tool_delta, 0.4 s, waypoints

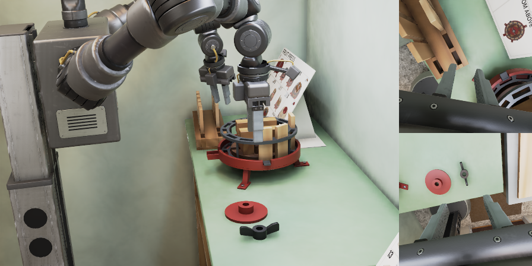R 101 405 1118, 0 100 0, 9 0 -100, 60. L 48 505 1725, 15 97 19, 81 -1 -59, 32. Base. Camera 676, -2 34 94, 100 6 0

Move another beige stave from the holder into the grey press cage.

R500500500499501500500 L506414513517500433500 B500500500
